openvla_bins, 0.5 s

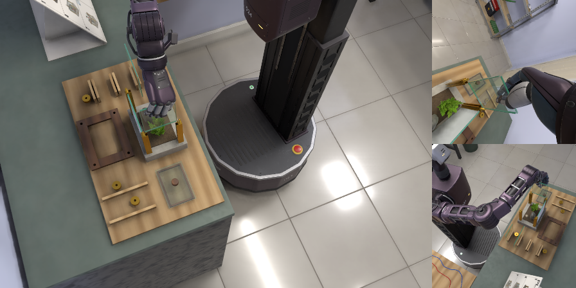R -140 -83 1077, -34 53 78, 57 77 -28, 0, tips 13 34 104, 18 46 105, 3 44 105, -11 41 103, -23 42 92. Base. Camera 2066, 2 -42 -91

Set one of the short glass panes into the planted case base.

128 131 133 128 128 128 0 128 128 128 128 128 128 128 128 128 128 128 128 128 128 128 128 128 128
